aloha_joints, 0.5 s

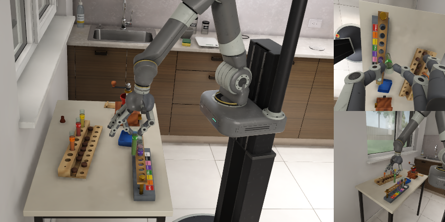R joints -8 14 -8 132 -7 35 1, 467 6 228, 8 -1 -100, 98 -18 8, 17, tips 0 -22 175, 30 94 176, 0 18 178, -30 99 175. Torso joints 873. Base. Camera 887 1380 1059, -33 -83 -45, -94 33 9
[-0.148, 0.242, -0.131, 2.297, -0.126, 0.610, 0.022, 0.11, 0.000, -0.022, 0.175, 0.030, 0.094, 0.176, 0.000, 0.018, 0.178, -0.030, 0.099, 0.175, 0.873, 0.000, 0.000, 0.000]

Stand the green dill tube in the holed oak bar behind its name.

[-0.172, 0.220, -0.121, 2.369, -0.116, 0.567, 0.063, 0.01, 0.000, -0.011, 0.171, 0.030, 0.095, 0.176, 0.000, 0.002, 0.172, -0.030, 0.099, 0.175, 0.873, 0.000, 0.000, 0.000]
